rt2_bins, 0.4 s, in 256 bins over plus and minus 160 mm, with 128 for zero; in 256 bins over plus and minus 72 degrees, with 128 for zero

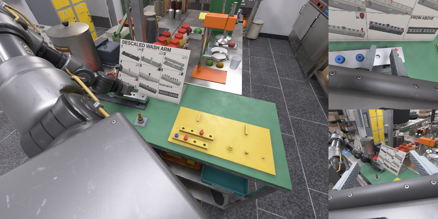R 325 10 581, 20 97 -10, 97 -19 15, 110. L 359 626 113, 70 21 -69, 28 -96 0, 31. Base. Head 50 49. Camera 100 59 630, 42 50 -75, 76 -64 0

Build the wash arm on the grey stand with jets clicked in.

0 128 128 128 128 128 128 0 160 65 127 128 127 94 182 128 128 128 128 128
